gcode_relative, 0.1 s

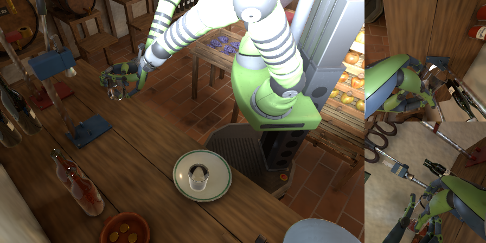R 707 160 216, 6 100 4, 100 -6 1, 69, tips 14 -4 144, 23 79 145, 6 81 145. L 713 168 219, 98 -5 -17, 16 -9 98, 67, tips 15 0 146, 23 -83 144, 6 -81 144. Camera 456 921 810, -1 -67 -74, -100 3 -1

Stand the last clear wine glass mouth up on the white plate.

T1 G91 G1 X2.3 Y-8.0 Z1.7 A0.0 B0.0 C0.0 S76.0
T1 M100 (thumb) -0.1 -4.4 -0.5
T1 M100 (index) 0.0 5.3 -0.2
T1 M100 (middle) 0.0 5.2 -0.5
T2 G91 G1 X-8.9 Y10.2 Z-1.6 A0.2 B0.3 C0.2 S52.4
